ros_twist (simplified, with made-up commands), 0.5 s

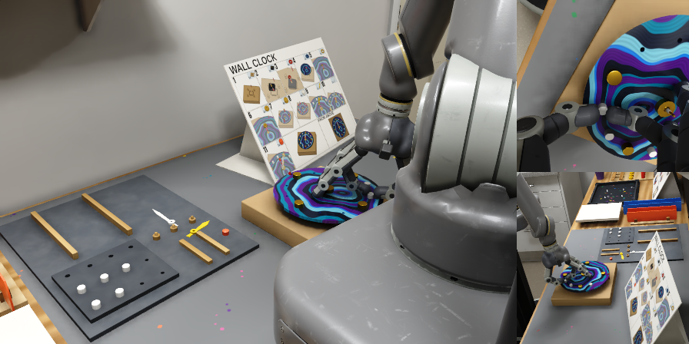R 406 -299 70, 11 7 -99, 82 56 13, 6, tips 0 -16 156, 30 100 175, 0 14 158, -30 99 175. Base. Camera -107 379 529, 71 -55 -44, -62 -79 -1

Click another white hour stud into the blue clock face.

twist: {linear: {x: 0.000, y: 0.000, z: 0.023}, angular: {x: -0.04, y: 0.06, z: 0.00}}
gripper: {position: 0.000}
thumb: {thumb_x: 0.000, thumb_y: 0.000, thumb_z: 0.000}
index: {index_x: 0.000, index_y: 0.000, index_z: 0.000}
middle: {middle_x: 0.000, middle_y: 0.000, middle_z: 0.000}
ring: {ring_x: 0.000, ring_y: 0.000, ring_z: 0.000}
cmd_vel: {linear: {x: 0.000, y: 0.000}, angular: {z: 0.000}}
